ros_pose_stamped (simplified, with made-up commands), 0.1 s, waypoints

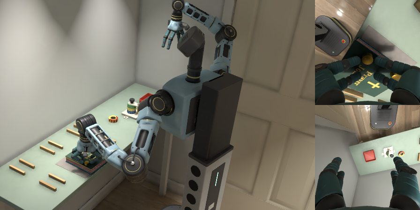R 406 -269 415, 0 0 -100, 0 100 0, 112, tips 19 -66 131, 19 66 131, -19 66 131, -19 -66 131. L 264 432 32, 6 -6 -100, 67 74 0, 25, tips 19 20 109, 19 -20 109, -19 -20 109, -19 20 109. Base. Camera -856 1266 1104, 58 -66 -48, -72 -69 8
right_pose: {position: {x: 0.4057, y: -0.2692, z: 0.4153}, orientation: {x: -0.001, y: -1.000, z: 0.000, w: 0.000}}
right_gripper: {position: 0.1117}
right_thumb: {thumb_x: 0.0186, thumb_y: -0.0659, thumb_z: 0.1311}
right_index: {index_x: 0.0186, index_y: 0.0657, index_z: 0.1312}
right_middle: {middle_x: -0.0186, middle_y: 0.0657, middle_z: 0.1312}
right_ring: {ring_x: -0.0186, ring_y: -0.0657, ring_z: 0.1312}
left_pose: {position: {x: 0.2643, y: 0.4315, z: 0.0322}, orientation: {x: 0.357, y: 0.933, z: -0.017, w: 0.041}}
left_gripper: {position: 0.0246}
left_thumb: {thumb_x: 0.0186, thumb_y: 0.0203, thumb_z: 0.1086}
left_index: {index_x: 0.0186, index_y: -0.0204, index_z: 0.1088}
left_middle: {middle_x: -0.0186, middle_y: -0.0202, middle_z: 0.1091}
left_ring: {ring_x: -0.0186, ring_y: 0.0203, ring_z: 0.1087}
base: {forward: 0.0000, left: 0.0000, turn_left: 0.000}

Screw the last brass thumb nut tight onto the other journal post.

right_pose: {position: {x: 0.4056, y: -0.2698, z: 0.4153}, orientation: {x: -0.001, y: -1.000, z: 0.000, w: 0.000}}
right_thumb: {thumb_x: 0.0186, thumb_y: -0.0658, thumb_z: 0.1312}
left_pose: {position: {x: 0.2653, y: 0.4316, z: 0.0306}, orientation: {x: 0.353, y: 0.935, z: -0.017, w: 0.041}}
left_thumb: {thumb_x: 0.0186, thumb_y: 0.0210, thumb_z: 0.1084}
left_index: {index_x: 0.0186, index_y: -0.0211, index_z: 0.1088}
left_middle: {middle_x: -0.0186, middle_y: -0.0206, middle_z: 0.1093}
left_ring: {ring_x: -0.0186, ring_y: 0.0204, ring_z: 0.1086}
base: {forward: 0.0001, left: -0.0001, turn_left: 0.000}
